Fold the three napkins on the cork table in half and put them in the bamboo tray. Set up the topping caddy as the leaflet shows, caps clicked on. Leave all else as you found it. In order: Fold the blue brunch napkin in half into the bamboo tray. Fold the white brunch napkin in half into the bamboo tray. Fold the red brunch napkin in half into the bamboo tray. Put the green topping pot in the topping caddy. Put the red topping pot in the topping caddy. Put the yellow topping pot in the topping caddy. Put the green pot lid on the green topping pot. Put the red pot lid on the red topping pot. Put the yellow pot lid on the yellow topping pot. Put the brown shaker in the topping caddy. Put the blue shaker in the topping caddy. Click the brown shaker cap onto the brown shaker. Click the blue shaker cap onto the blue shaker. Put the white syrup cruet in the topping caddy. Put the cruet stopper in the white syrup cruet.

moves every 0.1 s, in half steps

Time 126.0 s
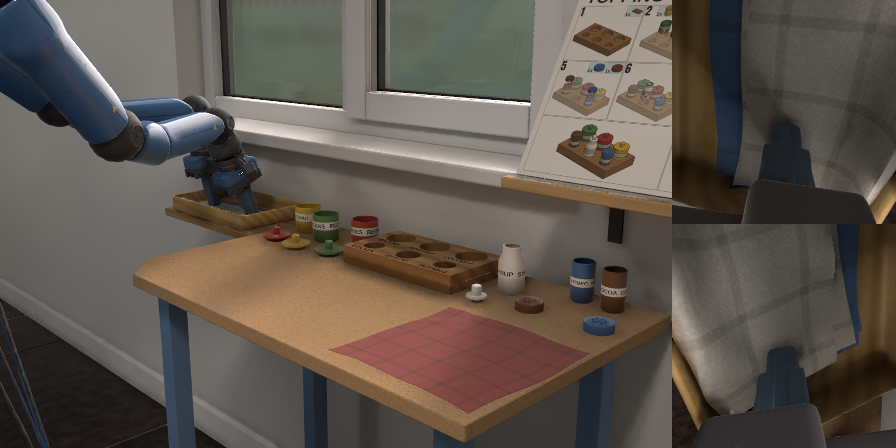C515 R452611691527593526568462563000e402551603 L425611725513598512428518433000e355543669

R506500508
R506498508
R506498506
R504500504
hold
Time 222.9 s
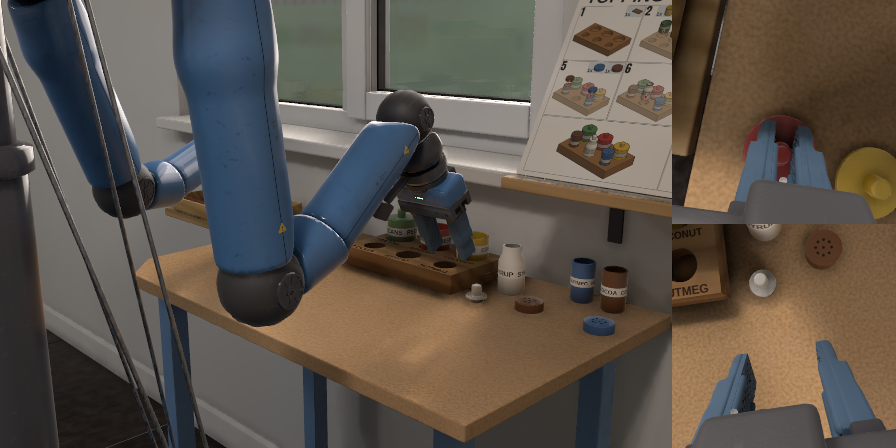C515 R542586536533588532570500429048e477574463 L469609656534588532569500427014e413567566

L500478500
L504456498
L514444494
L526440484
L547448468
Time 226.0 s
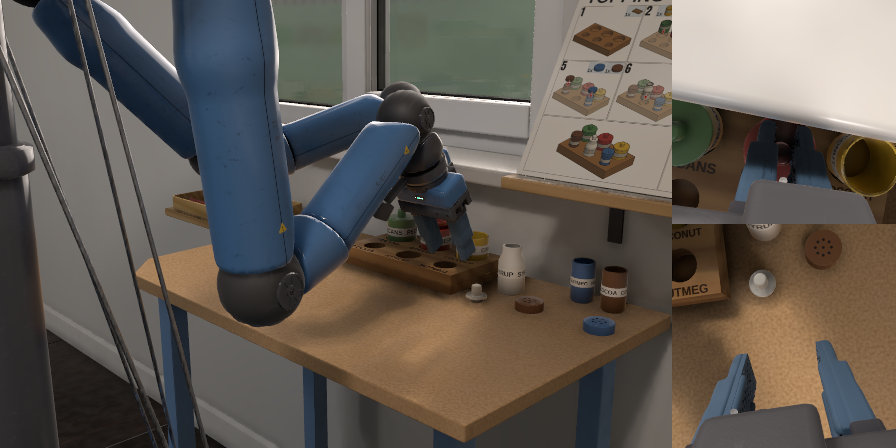C515 R542587536533589532570500429048e477574463 L546589606534588532569500427014e454551558

L499508499
L499508499
L500510500
L500510500
L500508500
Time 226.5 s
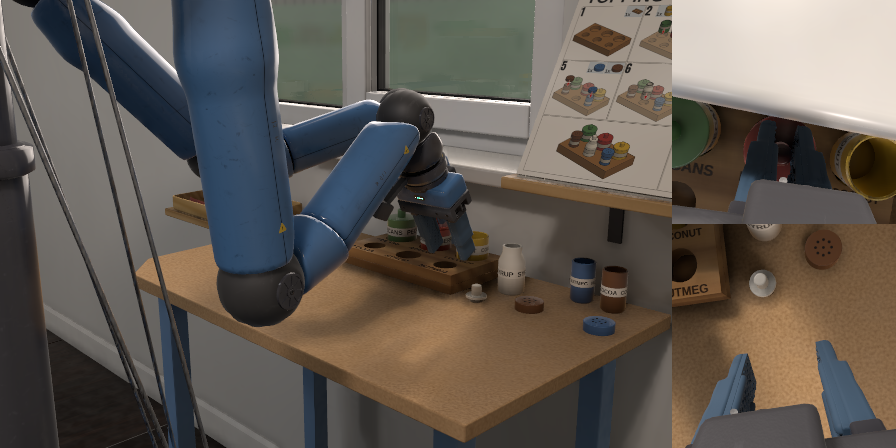C515 R542586536533588532570500429048e477574463 L546592606534588533569500427014e453552557

L500508500
L499508499
L499514499
L499518499
L501500501500500500500
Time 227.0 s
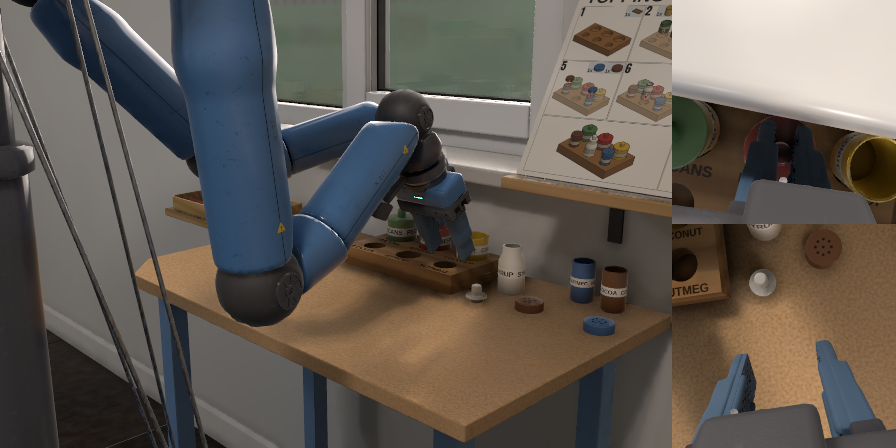C515 R542586535534588533570500429048e477573463 L546593606534588533569500427014e453552557

L500502500499500501500
hold
hold
hold
hold
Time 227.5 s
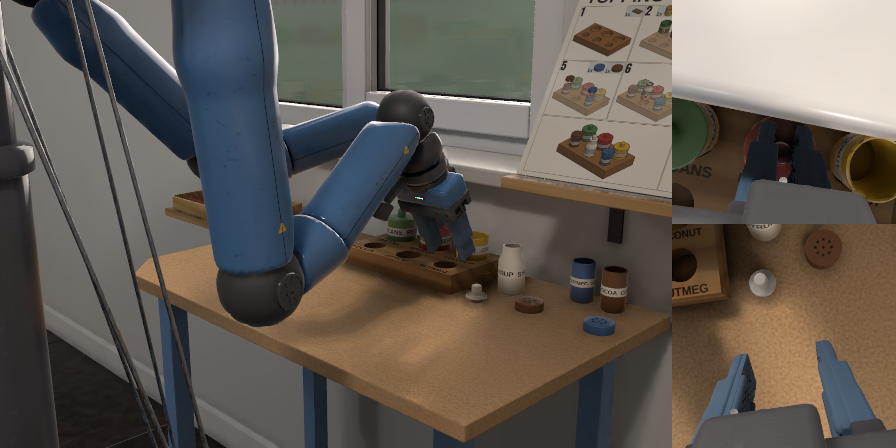C515 R542586535533588532570500429048e477574463 L547593606534588533569500427014e453552557

L500502500500500500520
L499502499499500501500
hold
hold
L499500501
hold
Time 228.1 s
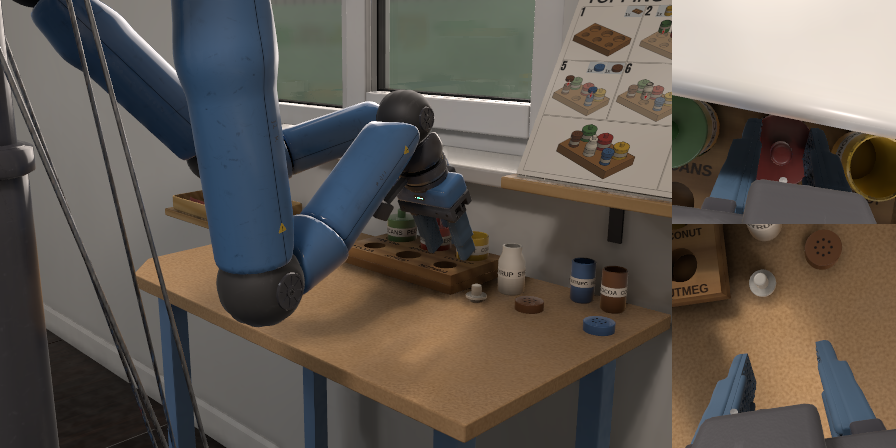C515 R542586536533588532570500429048e477574463 L546593606534588532569500427034e453552557

hold
hold
L496480496
L487464490
L469468490501502499500
L447482492
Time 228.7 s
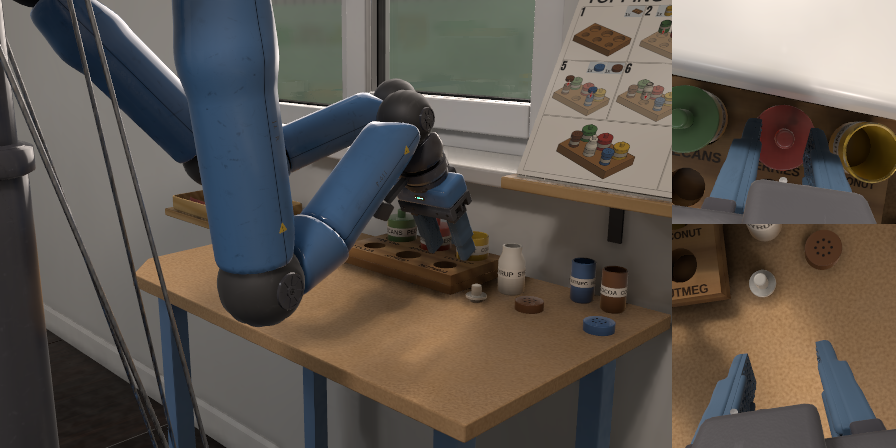C515 R542587536533589532570500429048e477574463 L544588605534588532569500427034e450554556

L425490506
L414496521
L415502529
L420504532
L423506535
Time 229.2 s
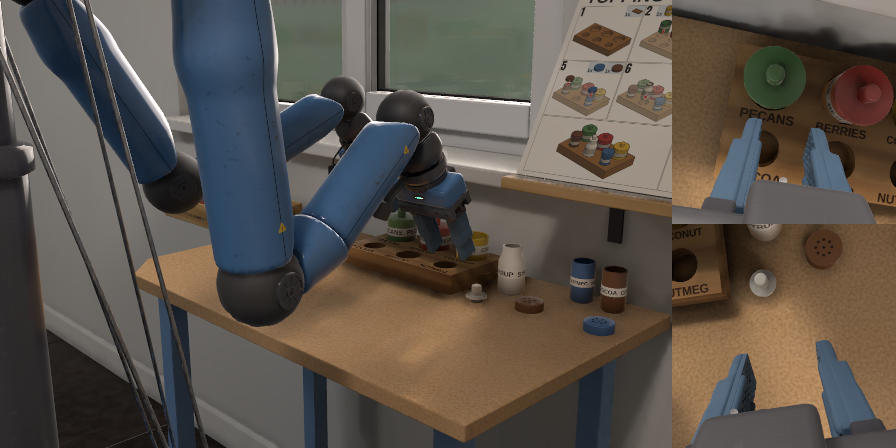C515 R542586536533588532570500429048e477574463 L521586610535588532568500427034e435564555

L426508537
L426512540
L426514540
L426514540
L426516543
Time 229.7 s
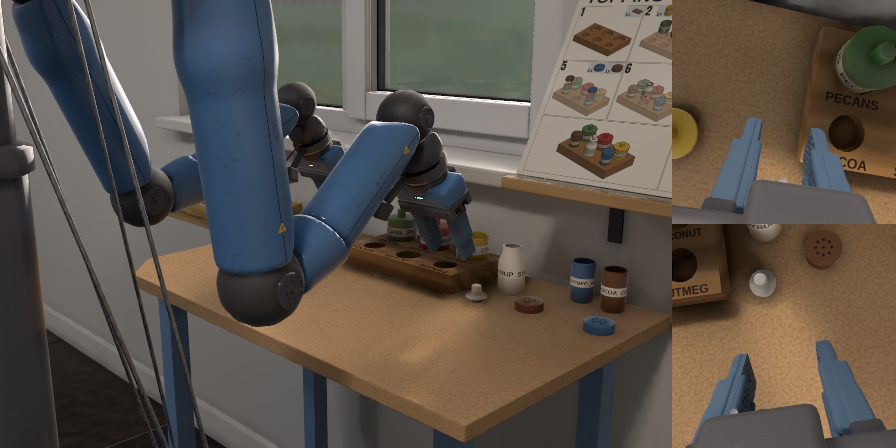C515 R542586536533588533570500429048e477574463 L500590621535588532568500427034e422568555

L429518543
L430518542
L432522540
L437524540
L450522533
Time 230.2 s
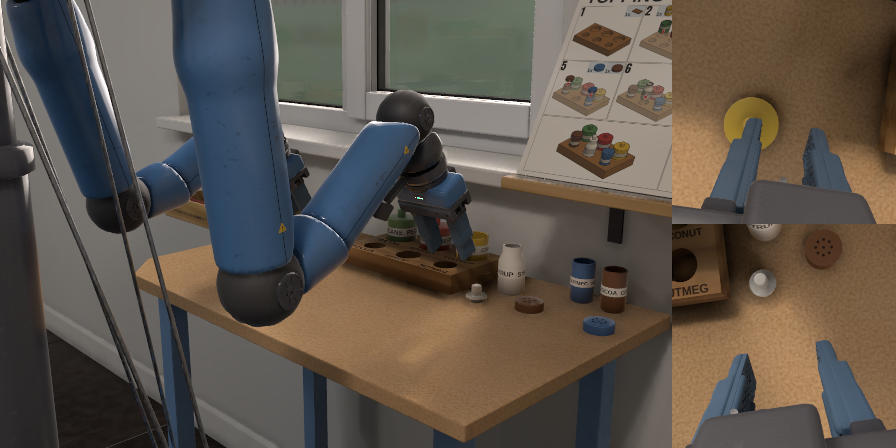C515 R542586536533588533570500429048e477574463 L481596632535588532568500427034e413570555

L465516522
L481510512
hold
hold
hold
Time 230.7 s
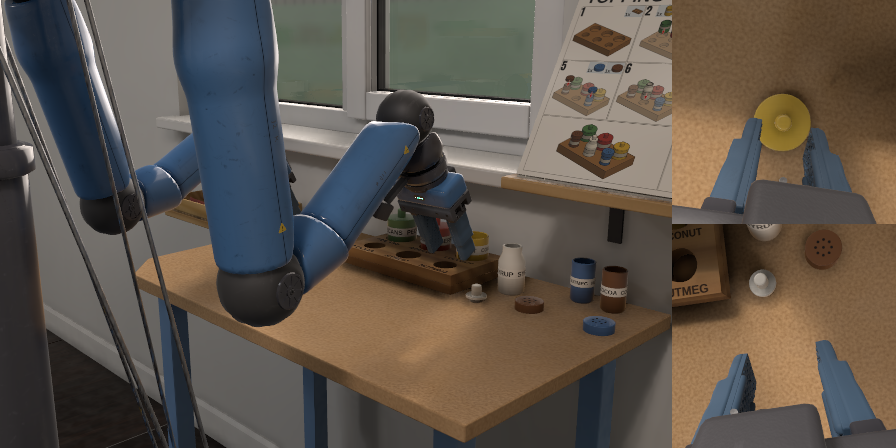C515 R542586536533588532570500429048e477574463 L476598635535588532568500427034e412571554

hold
L504510504
L510522507500498500500
L514534511
L516542515
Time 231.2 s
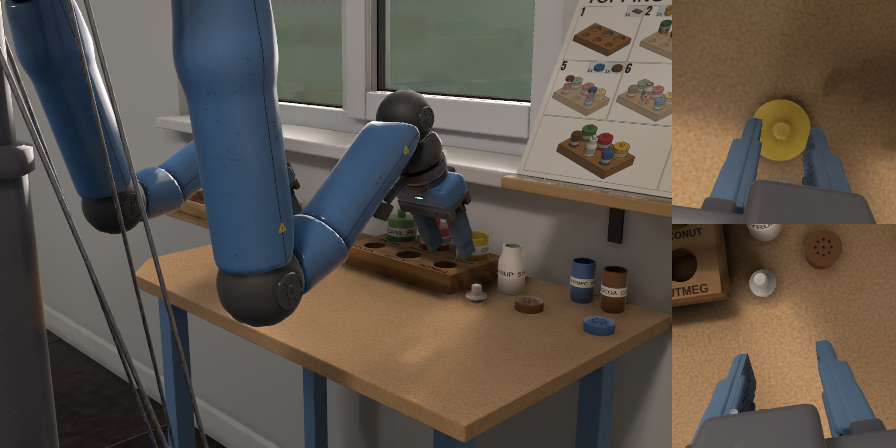C515 R542586536533588532570500429048e477574463 L478603637534588532569500427034e412570555

L515536514
L510526510
L504514504
hold
hold
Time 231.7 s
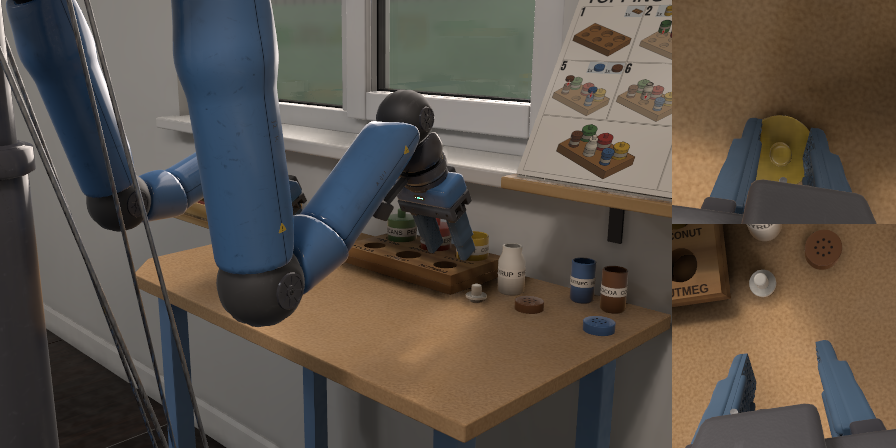C515 R542586536533588532570500429048e477574463 L480609639534588533569500427034e414570556

L500498500500500500466
L500500500
hold
hold
hold
hold
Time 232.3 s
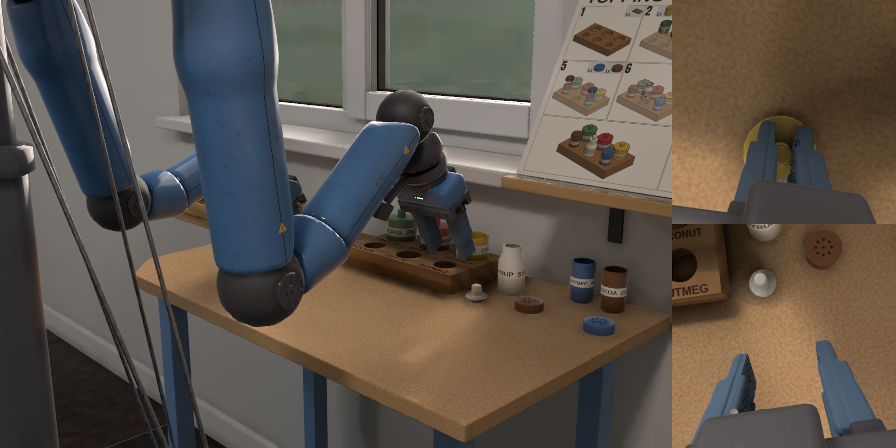C515 R542586536533588532570500429048e477574463 L480609639534588533569500427014e414570557

hold
hold
L500480500
L503458500
L511446494
L522442488
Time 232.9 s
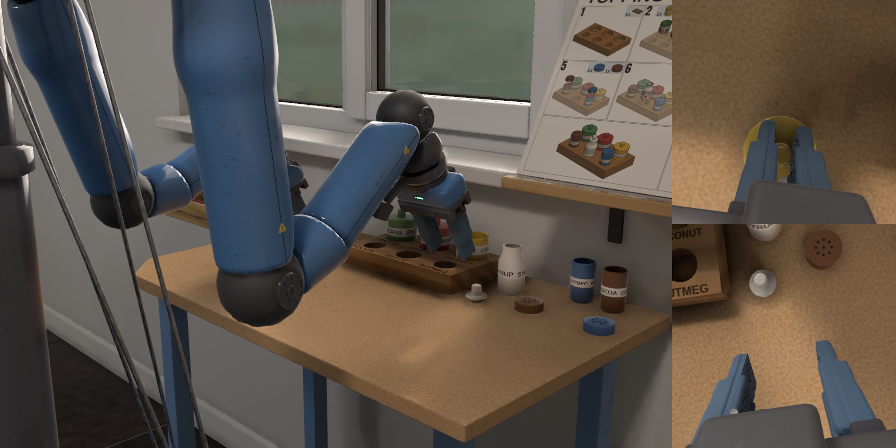C515 R542586536533588532570500429048e477574463 L481602639534588533569500427014e415569558

L545450473
L562464457
L567474453
L565480451
L562486452
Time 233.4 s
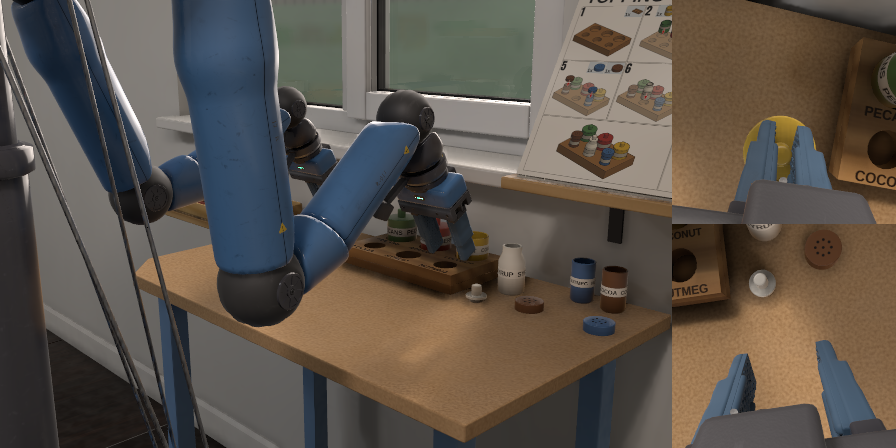C515 R542587536533589532570500429048e477574463 L497592628534588533569500428014e422568558

L564488450
L564490447
L564490447
L565490449
L566492447
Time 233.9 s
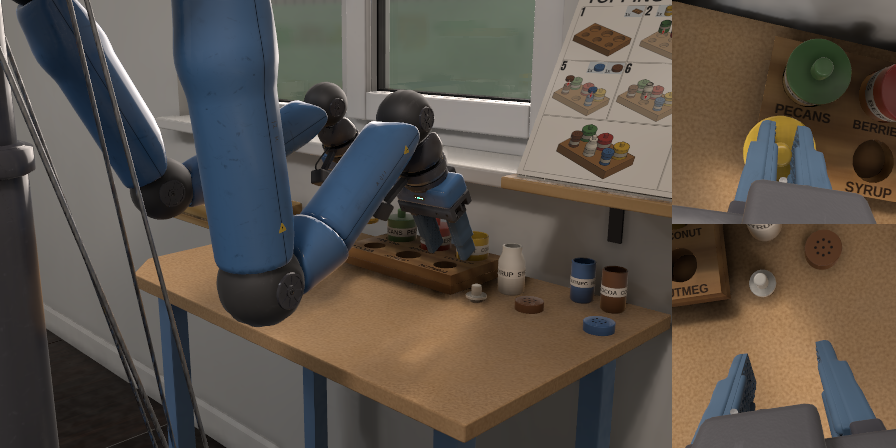C515 R542586536533588532570500429048e477574463 L517589612534588533569500428014e431565555

L566492447
L565494449
L565492451
L567492453
L571492454
